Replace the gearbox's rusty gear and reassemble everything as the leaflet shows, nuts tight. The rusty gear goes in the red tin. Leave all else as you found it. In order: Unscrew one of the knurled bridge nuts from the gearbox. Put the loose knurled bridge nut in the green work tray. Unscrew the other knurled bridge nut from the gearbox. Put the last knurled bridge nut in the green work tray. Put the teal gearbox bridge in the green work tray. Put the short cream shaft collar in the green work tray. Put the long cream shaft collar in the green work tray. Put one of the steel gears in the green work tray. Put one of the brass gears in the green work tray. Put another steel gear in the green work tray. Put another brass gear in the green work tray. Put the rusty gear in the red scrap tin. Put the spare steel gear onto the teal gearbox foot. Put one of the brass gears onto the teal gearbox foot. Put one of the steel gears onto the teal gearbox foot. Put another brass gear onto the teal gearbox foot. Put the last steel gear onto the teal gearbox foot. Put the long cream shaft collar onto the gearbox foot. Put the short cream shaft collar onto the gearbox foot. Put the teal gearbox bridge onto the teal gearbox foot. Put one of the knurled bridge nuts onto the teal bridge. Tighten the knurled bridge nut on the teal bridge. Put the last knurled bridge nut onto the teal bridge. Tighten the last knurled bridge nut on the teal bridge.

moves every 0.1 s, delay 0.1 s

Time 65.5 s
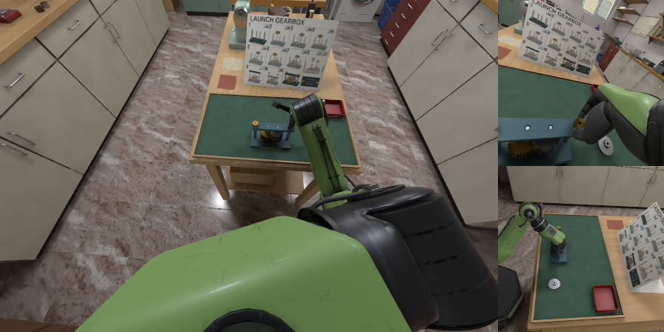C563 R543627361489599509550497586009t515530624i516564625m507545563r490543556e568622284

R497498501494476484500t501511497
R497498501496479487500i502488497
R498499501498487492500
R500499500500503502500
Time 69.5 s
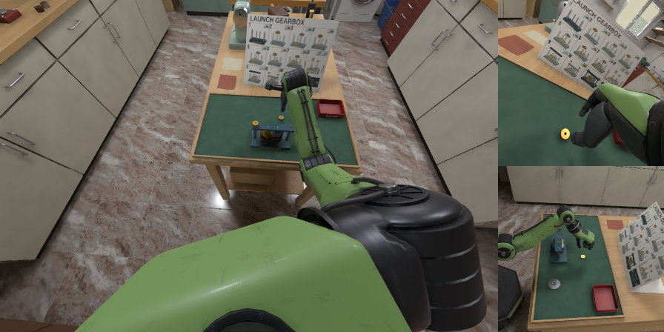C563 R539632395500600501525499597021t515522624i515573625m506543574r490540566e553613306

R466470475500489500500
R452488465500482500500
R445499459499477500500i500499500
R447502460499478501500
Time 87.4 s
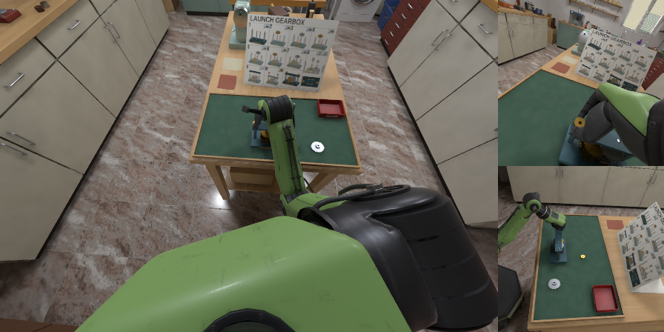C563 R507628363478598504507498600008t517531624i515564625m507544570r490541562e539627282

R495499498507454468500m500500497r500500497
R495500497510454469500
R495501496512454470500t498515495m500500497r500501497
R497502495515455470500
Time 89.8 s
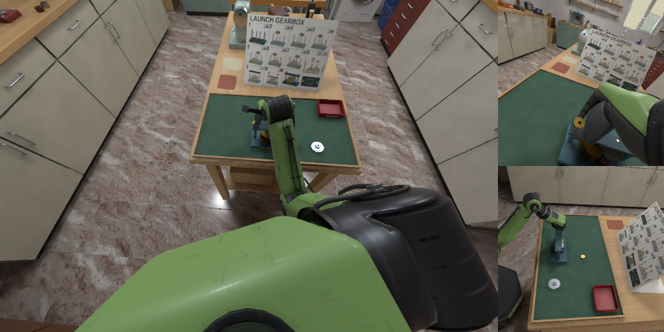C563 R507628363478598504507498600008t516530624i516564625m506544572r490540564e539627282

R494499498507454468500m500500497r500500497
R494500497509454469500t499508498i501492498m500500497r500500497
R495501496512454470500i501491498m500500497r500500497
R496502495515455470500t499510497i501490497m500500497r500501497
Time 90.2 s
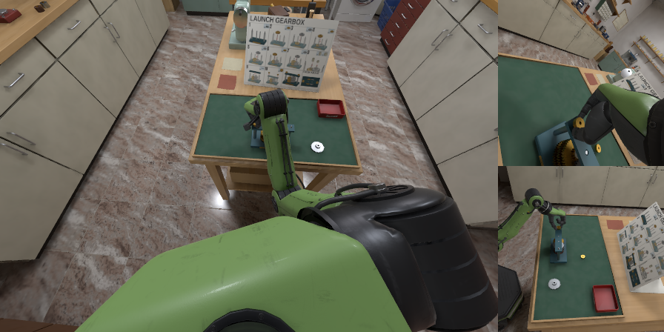C563 R507628363519597515443498582009t516530624i515564625m506544569r490540560e532626285

R497502494516459472500t500505499i501494499r500500498
R498501496511474482500t500502500i501498500m500500501r500500501
R499501499503493495500t500499500i500501500
R501499503493516511500t500498500i500502500
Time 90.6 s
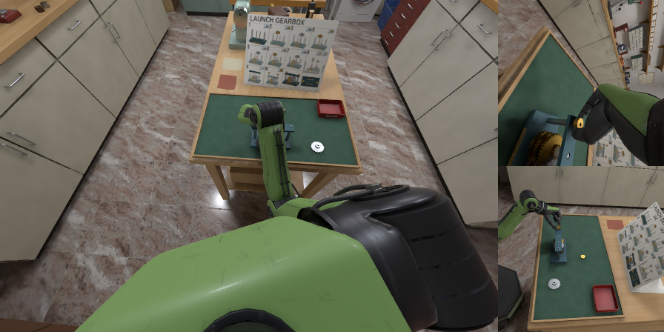C563 R506628363534582545413510548010t516529624i516565626m506544567r490541559e529628278

R502498505486533523500t500497500i500503500
R503498505484542529500t500497500i500503500
R504498504486545530500t500497500i500503500m500500502r500499502
R505498503489546531500m500499503r500499504
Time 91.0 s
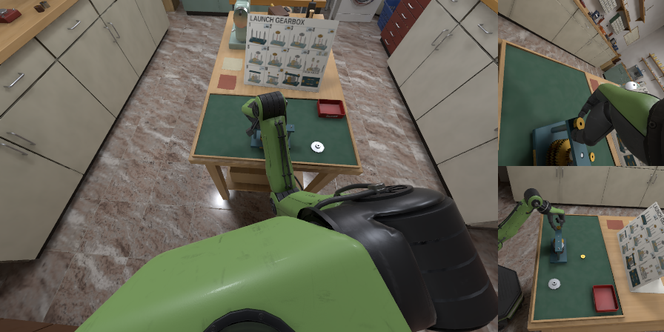C563 R507628363519597515443498582015t516526624i516568626m506544568r490541560e531626283

R505499502492546531500m500499504r500500505
R506501500494545532500t499499500
R506502499496545533500t499504500i499495500m500501503r500500502
R506502497499544536500t500505500i500494500m500501502r500500501
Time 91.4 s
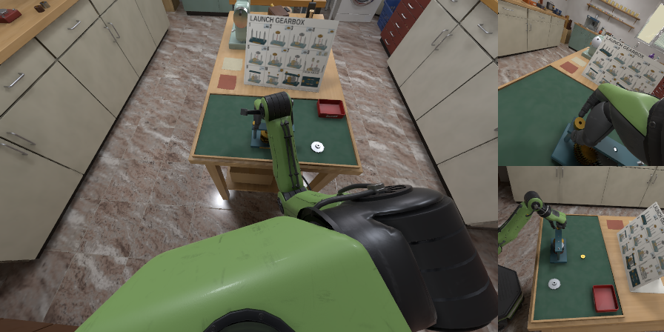C563 R507628363478597503508498600017t515524624i516569626m506543572r490540565e537627284

R506502497501540535500t500505500
R504501498501524522500i500496499
R501500499500509508500t501506498i501491497m500500498r500500498
R500500500t501512496i502485495m500500497r500500497
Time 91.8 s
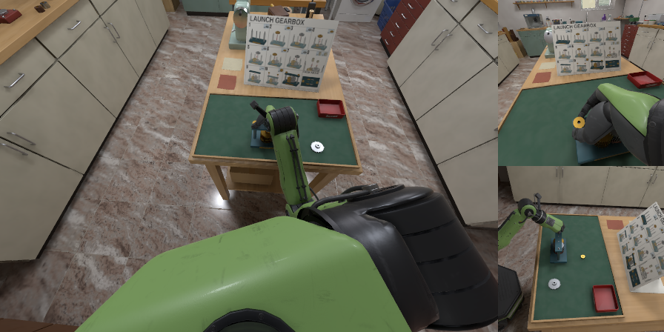C563 R507628363447582520549510586011t515529624i515566626m506544574r490540566e543630276

R500500500500500500500t501514496i502484495m500500497r500500497
Rt501511497i502488497m500500497r500500497
Rt500508498i501491498m500500497r500500497
R499499500500497497500t500505499i501493499m500500497r500500497
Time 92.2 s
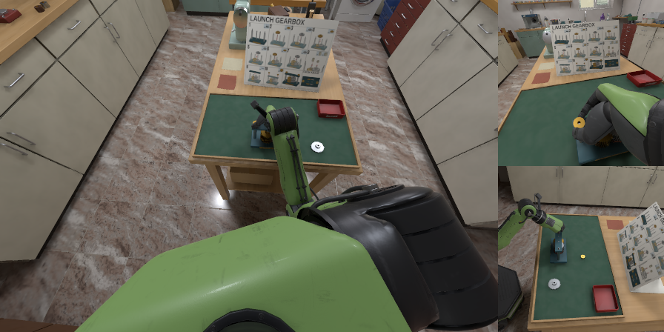C563 R508628363447582521550511586009t515530624i516564625m506544570r490540562e544630275

R497498501500484485500i501493498m500500497r500501497
R495497502499468472500m500500497r500501497
R494497502500459465500m500500497
R494497501502456465500
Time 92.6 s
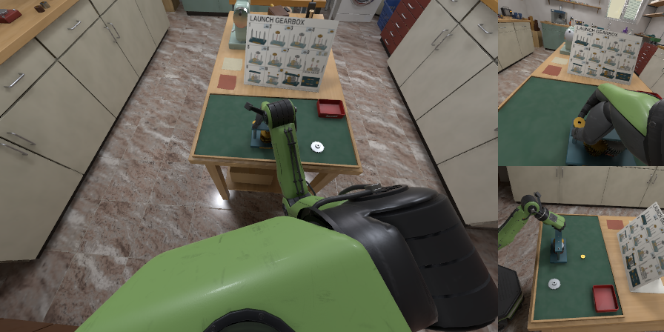C563 R507628363467594507523501597010t516530624i516564625m507544566r490541558e541628280

R494499499504455467500t500508498i501492498m500501498r500501499
R494500498507454468500
R495500497510454469500t499509498i501490498r500501499
R495501496512454470500i501489497m500500499r500501499
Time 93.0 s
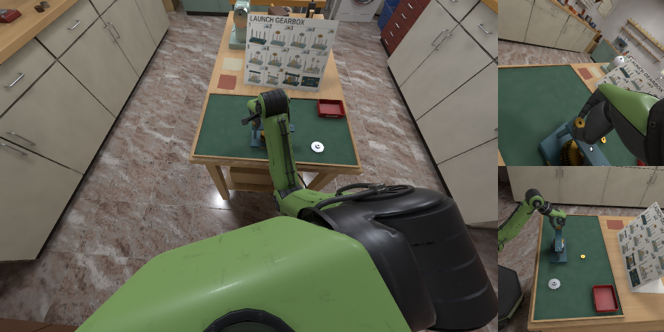C563 R507628363511599509457497590010t516530624i515564625m507545564r490542557e534626285

R496502495515455470500t498507498i501491498
R497502495516459472500t499505499i501494499
R498501496511474482500t500502500i501498500
R499501499503493495500t500499500i500501500m500500501
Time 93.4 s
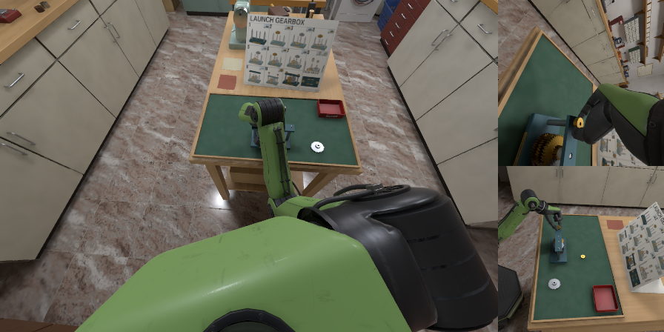C563 R506628363534584543414509550010t516530624i515564626m507545563r490543556e529628279

R501499503493516511500t500498500i500502500
R502498505486533523500t500497500i500504500
R503498505484542529500t500496500i500504500
R504498504486545530500i500504500m500501503r500498504
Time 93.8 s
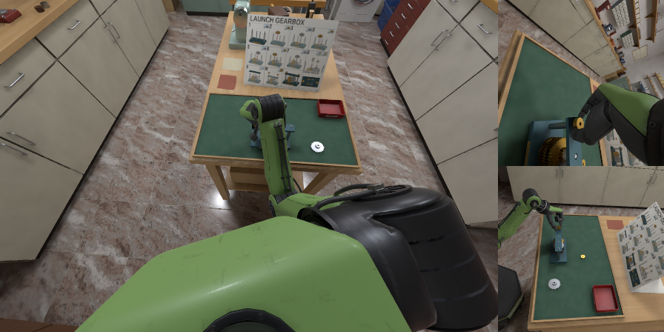C563 R506628363526594524431501572015t516527625i515567626m507545564r490543556e530627282

R505498503489546531500t499498500m500500506r500497506
R505499502492546531500m500500506r500498508
R505500500494546532500m500499504
R506502499496545533500t499505500i500494500m499499505r500500504
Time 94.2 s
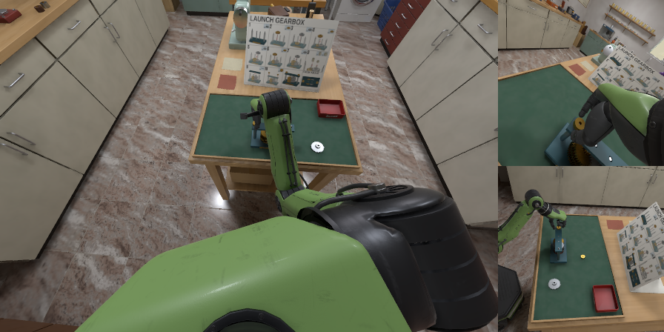C563 R507627363489599502491497600019t516524625i515571626m507545570r490540563e535626285

R506502497499544535500i500493500
R506502497501539534500t500503500i500496500
R504501498502524522500t500505499i500493498
R501501499501507506500t500502500i500496499
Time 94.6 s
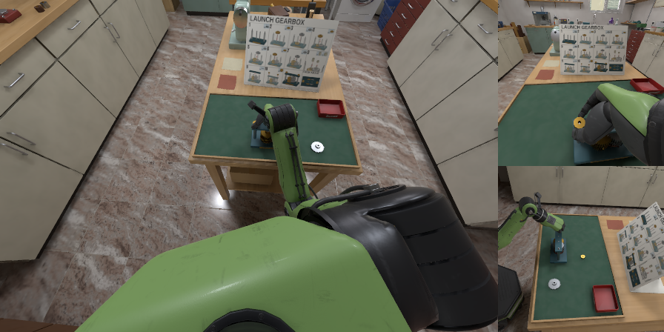C563 R508628363449584519547509588011t515529625i515566626m506544574r490540566e542629277

R497499502499486486500i500495499
R495498503499468471500t501507498i502489497m500500499r500500499
R494497503500459465500t501514496i502483495m500500497r500500497
R494498501502456466500t500513496i502486496
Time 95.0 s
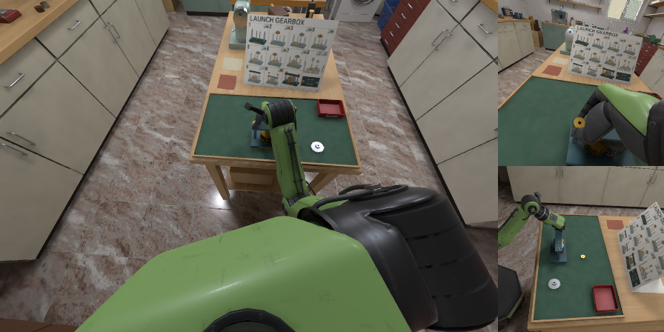C563 R507628363467594507523500597009t516530624i516564626m506544573r490540565e541628280

R494498499504455467500t499508498i501491498m500500497r500500497
R495499498507454468500t499505498i501493498m500500497r500500497
R495500497510454469500t498503499i501494499m500500497
R495501496512454470500t498503499i501495499m500500497r500501498
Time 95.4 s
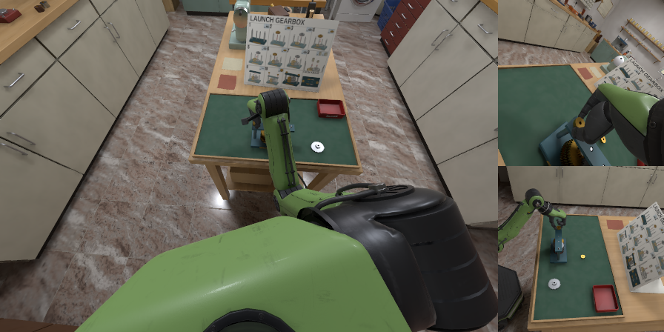C563 R507628363511599509457497590009t516530624i515564626m506544569r490540561e534626285

R496502495515455470500t498505499i501493498
R497503494516459472500t499504499i500495499
R499501496511474482500t500502500i500499500m500500501
R500500499503493495500t500499500i500501500r500499501
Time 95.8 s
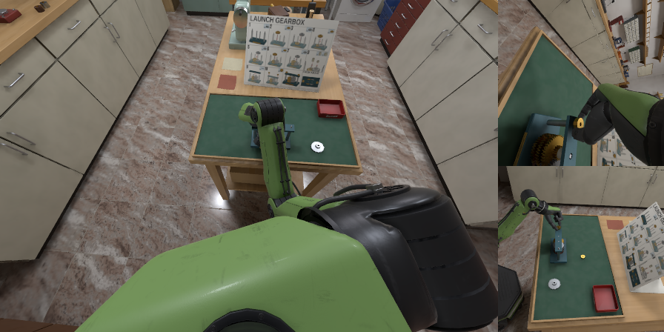C563 R506628363534584543414509550010t516529624i515564626m506544567r490541560e530628279

R501499503493516511500t500498500i500502500
R502498505486533523500t500496500i500503500
R503498505484542529500t500496500i500504500
R504498504486545530500i500504500m500500502r500500502
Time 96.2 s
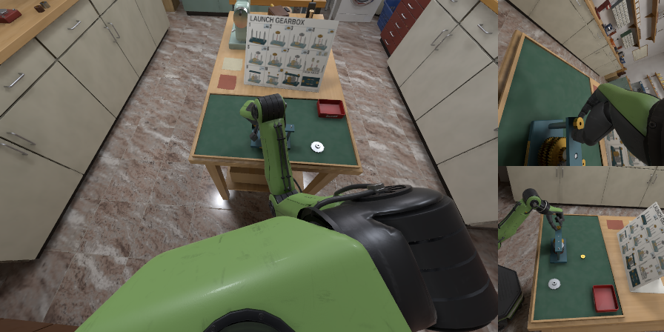C563 R507628363526594524431501572015t516526624i515567626m506544568r490540561e530627282

R504498503489546531500r500500504
R505499502492546531500i500501499m500500502r500500504
R505500500494546532500m500500502r500500503
R506501499497545533500t500504500i500494500m500499504r500500502
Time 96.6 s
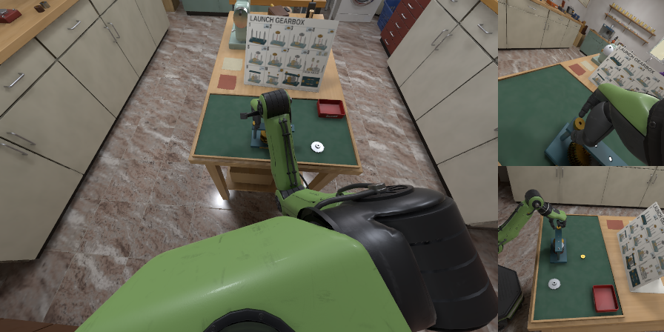C563 R507627363489599502491497600018t516524624i515570625m506544570r490540565e535626285

R506502497499544535500t500505500i500496500
R506503497501539535500i500495500
R504502498501524523500i500497499
R501500499500506506500t500506498i501491498m500501499r500500498
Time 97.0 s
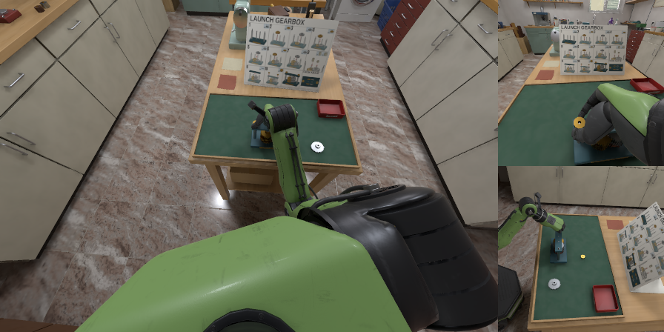C563 R508628363449584519547509588011t516529624i515566626m506543574r490540566e542629277

R497498502499485486500t501512497i502486496m500500497r500500497
R495498503499468471500t501512496i502485495m500500497r500500497
R494497503500459465500t500512496i502485495m500500497r500500497
R494498501502456466500t500513496i502484495m500500497r500500497
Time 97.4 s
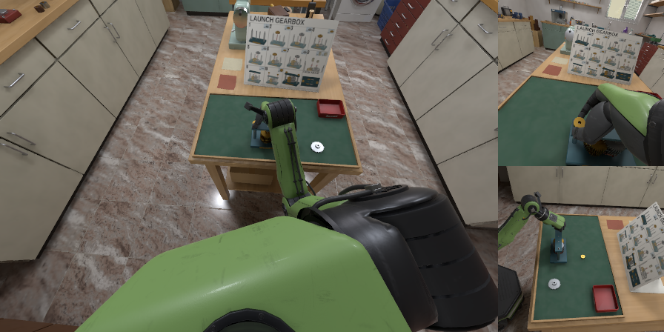C563 R507628363467594507523501597008t516531624i515564625m506543571r490540563e541628280

R494499500505455467500t500514496m500500497r500500497
R494499499507454468500t501514496m500500497r500501497
R495500497510454469500m500500497r500501497
R495501496512454470500
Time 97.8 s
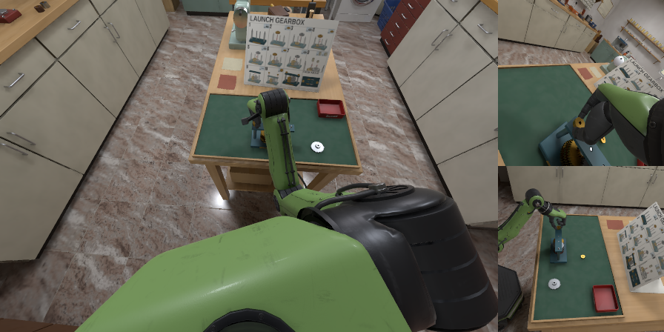C563 R507628363511599508457497590008t516531624i515564625m506544567r490541559e534626286

R496502495515455470500m500500497r500501498
R497503494516459472500t500511497i502488497
R498502496511474482500t500504499i501496499m500500501r500500501
R499501499503493495500t500499500i500501500
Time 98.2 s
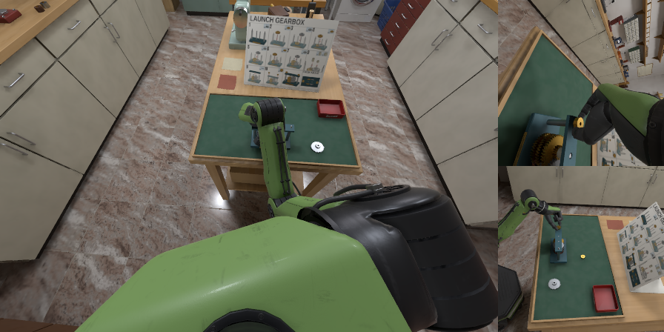C563 R506628363534584543414509550008t516530624i515564625m507544564r490542557e529628279

R501499502493516511500t500498500i500502500
R502498504486533523500t500498500i500503500
R503497505484542529500t500498500i500503500
R504498505486545530500t500498500i500502500m500500501
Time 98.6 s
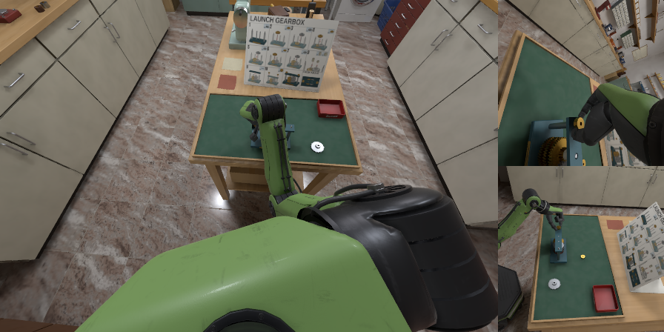C563 R507628363526594524431501572012t516528624i515567625m507543566r490541558e530627282

R505498503489546531500t500497500i500502500m500501503r500499504
R505499501492546531500t499497500m500500506r500499505
R505500500494545532500m500500502r500499506
R506502499496545533500t499503500i500497500m500500505r500500505
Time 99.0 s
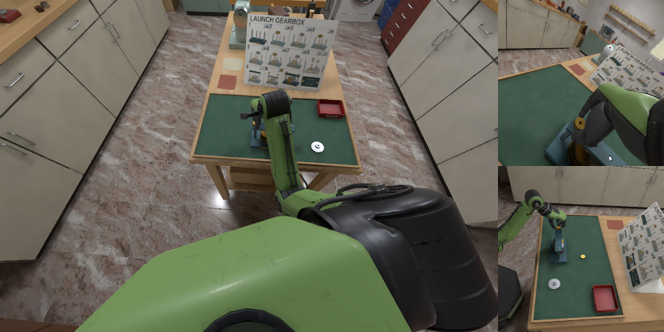C563 R507627363489599502491497600017t516525624i515569625m507544570r490540562e535626285

R506502498499544535500i500496500r500500503
R506502497501539534500t500504500i500496500
R504501498502525523500t500503500i500496500
Rt501500500i500498499
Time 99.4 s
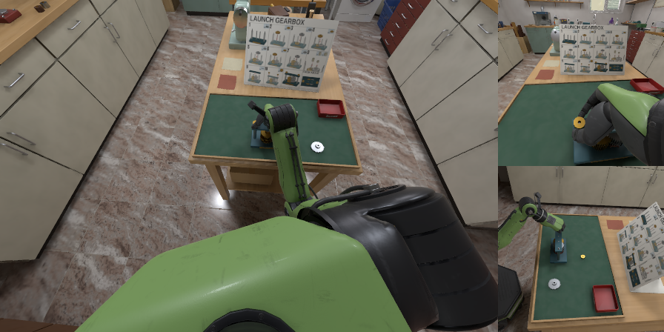C563 R508628363449584519547509588012t515528624i515567626m507544574r490540566e542629277

Rt501505499i501493498m500500499r500500498
Rt501511497i502487496m500500497r500500497
Rt501514496i502485496r500500497
Rm500500497r500500497
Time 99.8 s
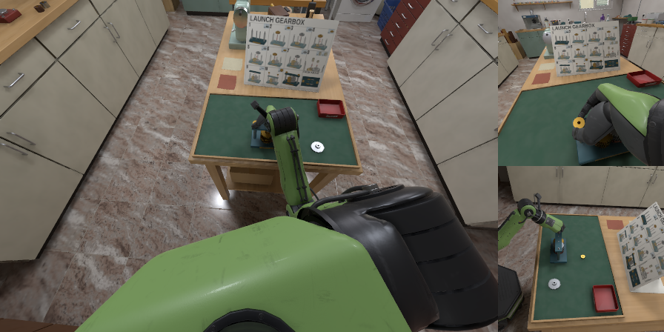C563 R508628363447582521550510586009t516530624i516564625m507544572r490540564e544630275

R499500500500497497500t501515496i502485496m500500497r500500497
R497498501499484485500i502485495m500500497r500500497
R495497502498468471500m500500497r500500497
R493497503500459465500
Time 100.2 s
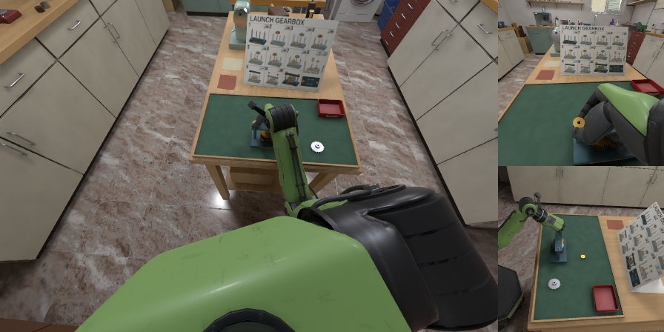C563 R507628363457589513537504593008t516531624i515564625m507544568r490540560e542629277

R493498501502456466500m500500497r500501497
R494499500505455467500
R494500498507454468500m500500497
R494500497509454469500m500501498r500501499
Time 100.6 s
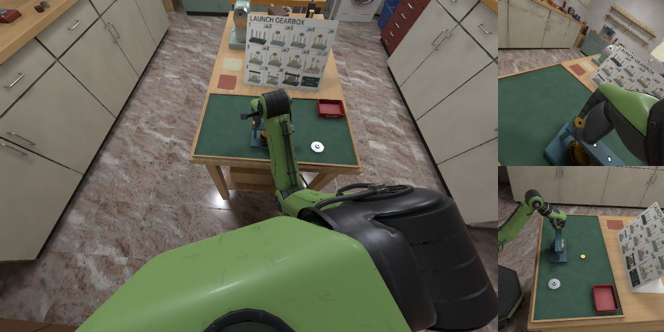C563 R507627363501600504473496596008t516531624i515564625m507544565r490541557e535626285

R495501496512455470500
R496502495515455470500
R497503494516459472500t500511497i502488497m500500499r500501500
R498502496511474482500t500504499i501496499m500499500r500501500
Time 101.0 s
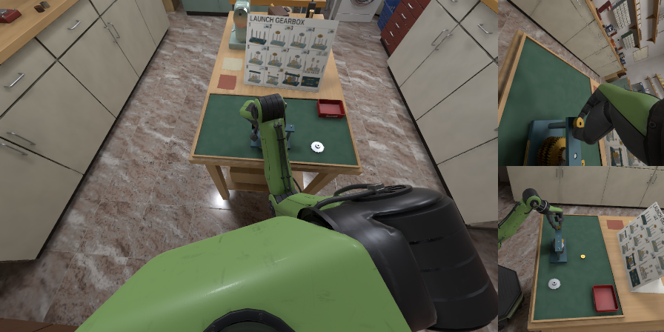C563 R506628363531588535420505560009t516531624i515563625m507545563r490542556e530627282

R499501499503493495500t500499500i500501500m500500501r500499500
R501499502493516511500t500498500i500502500m500500501r500499500
R502498505486533523500t500497500i500503500
R503497506484542529500i500503500
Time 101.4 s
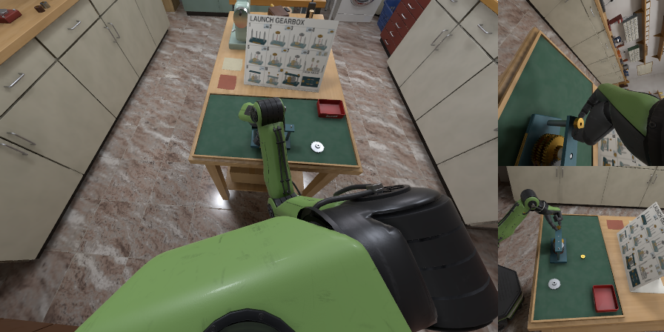C563 R507628363531589534421504561012t516528624i515566625m507545564r490542556e530628280

R504498504486545530500i500502500
R505498503489546531500t500498500m500499502r500499503
R505499501492546531500i500501500m500499506r500499505
R505500500495546532500t499498500m499499507r500499505
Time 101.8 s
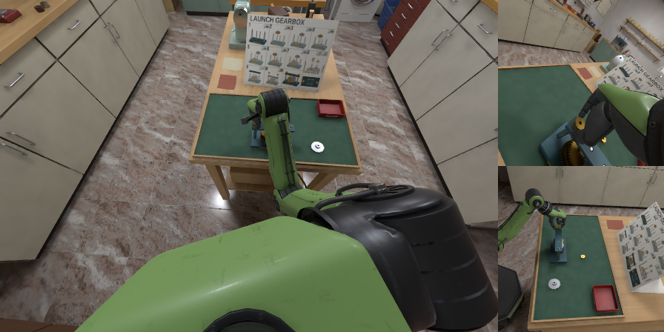C563 R507627363500600504475496597015t516526624i515568625m507544565r490541558e534626286

R506502499497545533500t499504500i500497500m499500508r500499507
R506502498499543535500
R506502497501539534500t500504500i500496500
R504501498501525523500t501500500i500499500
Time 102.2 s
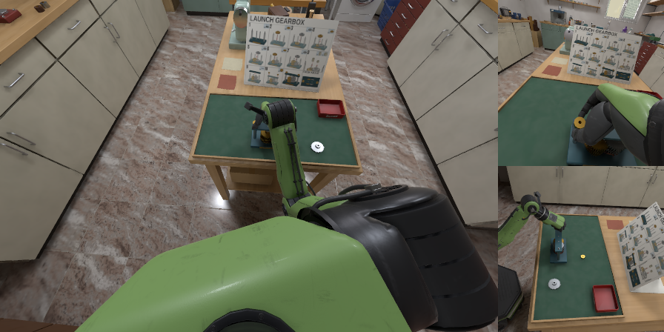C563 R507628363456589513538505593011t515529624i515567625m506543574r490540566e541628280

R501500499500507506500t501504499i501495499m500500499r500500499
R497499502499485486500t501509497i501490497m500500497r500500497
R495498504499468471500t501513496i502486496
R494497503500459465500m500500497r500500497
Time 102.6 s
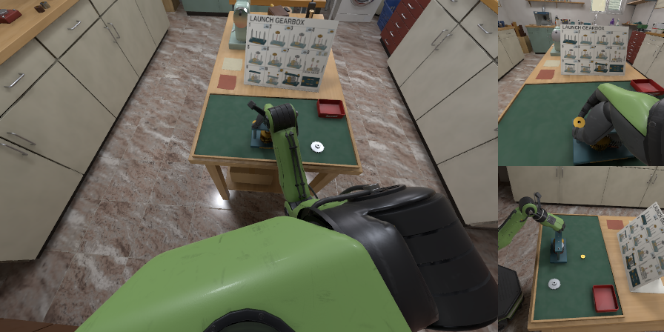C563 R507628363457589513537504593009t516531623i515565625m506543572r490540564e542629277

R494498501502456466500t500510497i502490497m500500497r500500497
R494499500505455467500t499508498i501492498m500500497
R494500499507454468500t499506499i500494499m500500497r500500497
R495501498509454469500m500500497
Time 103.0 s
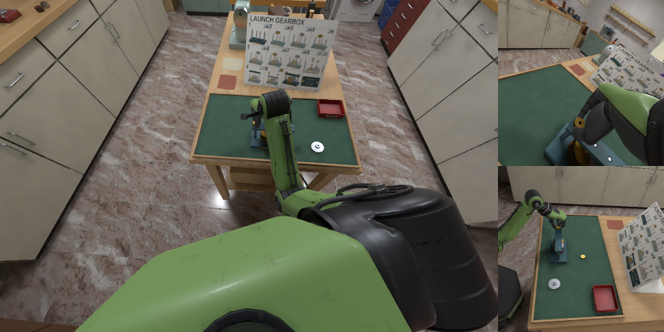C563 R507627363501600504473496596008t516530623i516564625m506544569r490540561e535626285

R495501496512455470500t499508498i501492498m500500497r500501497
R496502495515455470500t499510497i501491497m500500497
R497503495516459472500t499508498i501493498
R498502497511474482500t500503500i500498500m500500501r500500501
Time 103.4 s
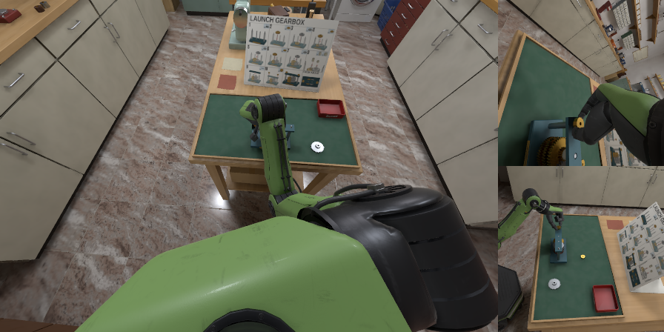C563 R507627363531588535420505560008t516530624i515564625m506544565r490541557e530627282

R499501499503493495500t500499500i500501500r500499502
R501499503493516511500t500498500i500502500m500500502r500499501
R502498505486533523500t500497500i500503500
R503498505484542529500t500497500i500503500
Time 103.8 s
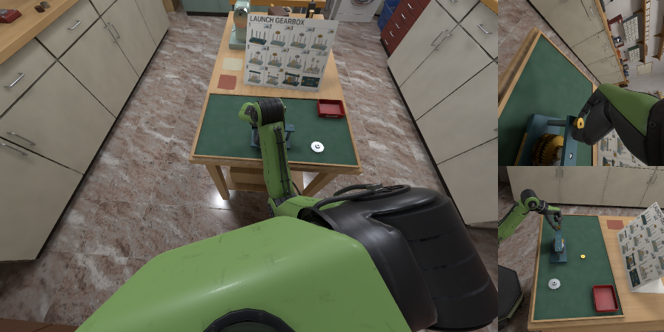C563 R507628363531589534421504561012t516528624i515566625m506543566r490540559e530627280

R504498504486545530500
R505498503489546531500t499498500i500502500m500500502r500500504
R505499502492546531500m500498504r500500505
R505500500494545532500t499498500m500500503r500500505
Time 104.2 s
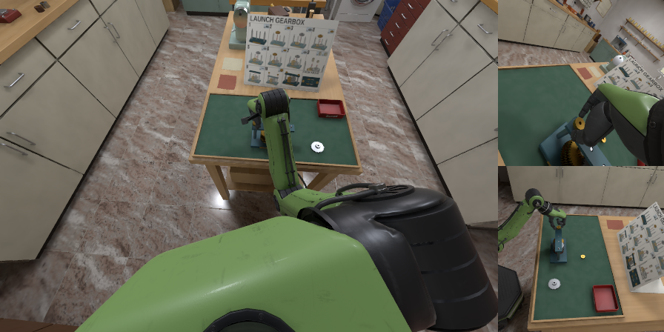C563 R507627363500600504475496597016t516525624i515569625m506543568r490540561e534626286

R506501499497545533500t499504500i500497500m500501506r500500504
R506502497499544536500i500496500
R506503497501540535500i500496500
R504502498501524522500t500503500i500496500
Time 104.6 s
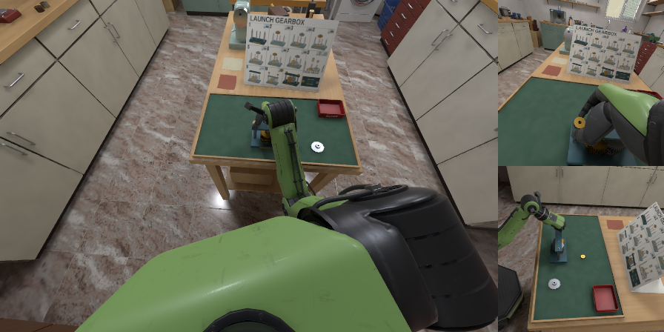C563 R507628363456589513538505592012t515528624i515567625m506543574r490540566e541628280

R501500500500506506500t500502499i500497499
R497498502499485486500t501508498i501491498m500500497r500501498
R495498503499468471500t501514496i502486496r500500497
R494497503500459465500t501514496i502485496m500500497r500500497
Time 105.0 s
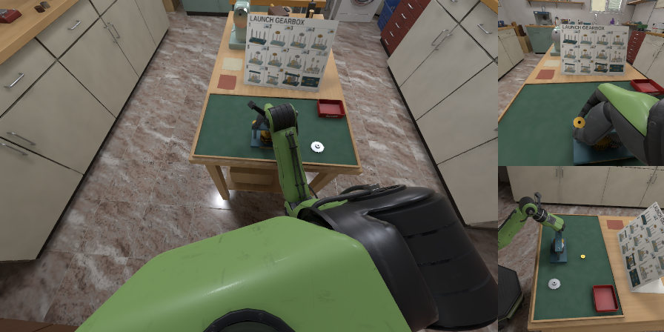C563 R507628363457589513537505593009t515531624i515565625m506544573r490540565e542629277

R494498502502456466500t501516495i502485495m500500497r500500497
R494499500505455467500m500500497r500500497
R494499498507454468500m500500497r500500497
R494500497509454469500m500500497r500501497
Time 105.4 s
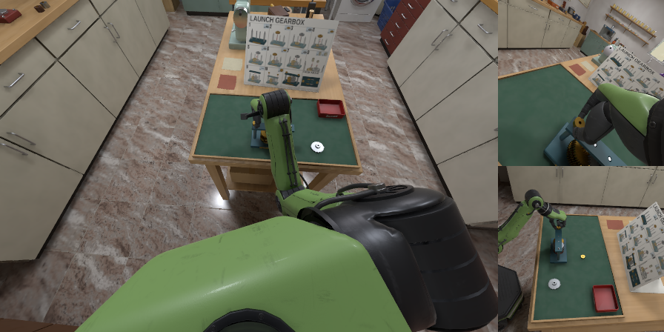C563 R507627363501600504473496596008t515531624i515564625m507544569r490540561e535626285

R495501496512454470500
R496502495515455470500m500500497r500501498
R497502495516459472500t501512497i502489497
R498501496511474482500t500504499i500496499m500500501r500499500
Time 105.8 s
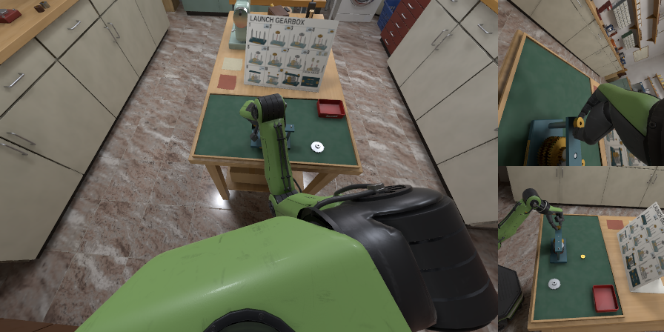C563 R507628363531588535420505560008t515531624i515564625m507544565r490541558e530627282

R499501499503493495500t499500500i500501500r500499501
R501499502493516511500t499499500i500502500r500500501
R502498504486533523500t500498500i500503500
R503498505484542529500t500497500i500503500
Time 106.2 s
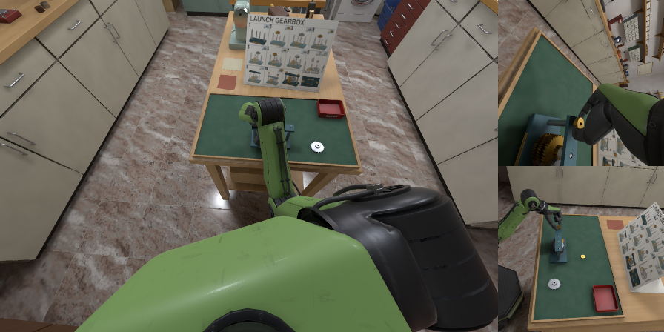C563 R507628363531589534421504561011t515529624i515566625m507544567r490541558e530628280

R504498505486545530500i500502500
R504498503489546531500t500498500m500500502r500500502
R505499501492546531500t500498500i500501500m500500504r500499504
R506500500495546532500t500498500m500500505r500499505
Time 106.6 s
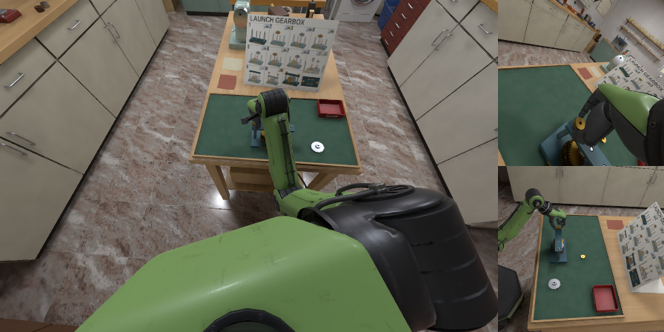C563 R507627363500600504475496597015t515526624i515569625m507544568r490541560e534626286

R506501499497545533500t500504500i500497500m499500505r500499506
R505502498499543535500r500500504
R505503497501539534500i500496500
R504502498501525523500t500502500i500496500m500500501
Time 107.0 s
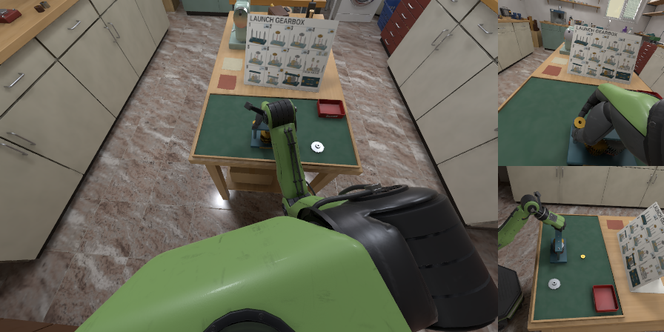C563 R507628363456589513537505593011t515529624i515567625m506544573r490540566e541628280

Rt500503499
Rt501509497i501490497m500500498r500500497
Rt502515495i503485495m500500497
Ri502486495m500500497r500500497
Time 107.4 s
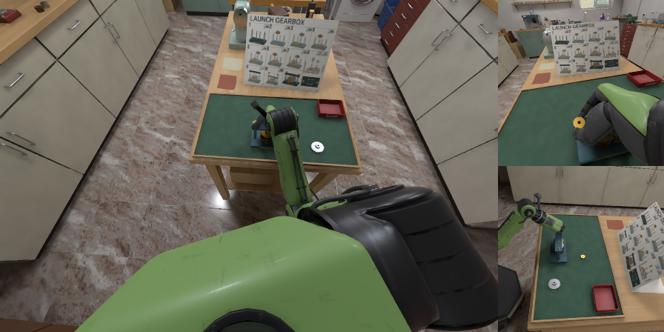C563 R508628363447582521550510586009t515530624i515565625m506544573r490540564e544630275

Rt502516496i502486496m500500497r500500497
R499499500500497497500m500500497r500500497
R497498501499484485500m500500497r500500497
R495497503499468472500i502485495m500500497r500501497
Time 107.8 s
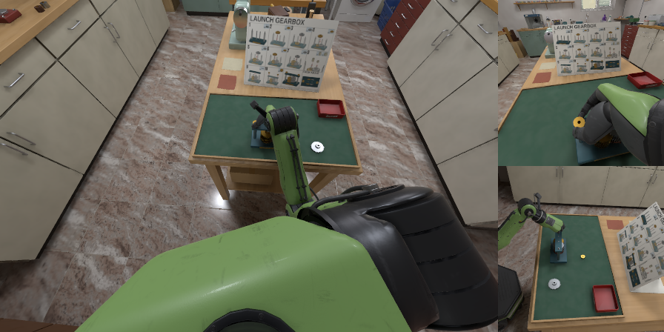C563 R508628363449584519547509588008t515532624i516565625m506544569r490540561e543630276

R494497503500459466500
R494497502502456466500t501514495m500500497r500501498
R494498501505455467500
R494499499507454468500m500501497r500501498
